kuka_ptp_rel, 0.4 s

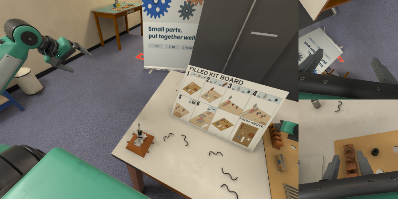R joints 71 62 -86 97 -138 46 56, 718 -403 855, 71 -3 -71, -3 -100 1, 40. L joints -15 72 47 118 80 -85 62, 490 549 1096, 65 -6 -76, -53 67 -51, 110. Torso joints 591. Base. Camera 129 35 1386, 65 30 -70, 42 -91 0

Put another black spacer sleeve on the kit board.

R: PTP_REL {A1 6.83, A2 3.65, A3 0.34, A4 6.18, A5 7.52, A6 5.56, A7 -6.00}
